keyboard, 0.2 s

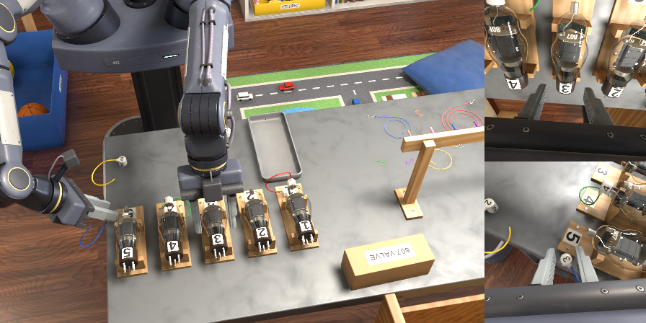R -288 937 661, 60 75 28, 60 -18 -78, 28. L -62 874 586, 5 94 -34, 99 0 17, 53. Camera 1768, -1 77 64, 100 1 0

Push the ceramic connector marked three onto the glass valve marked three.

R> d1 f6
